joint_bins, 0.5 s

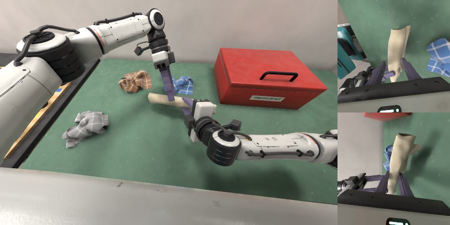R joints 57 35 -91 135 -5 -82 0, 464 -29 888, 85 29 -45, -47 1 -88, 32. L joints 89 10 -91 47 122 -99 -47, 492 29 904, -46 -30 -84, 88 -1 -47, 60. Torso joints 309. Base. Head 6 54. Camera 142 7 1268, 58 6 -81, 10 -99 0

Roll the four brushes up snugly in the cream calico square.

128 128 128 128 128 128 128 61 124 133 119 144 131 142 132 100 128 128 128 128 128 128
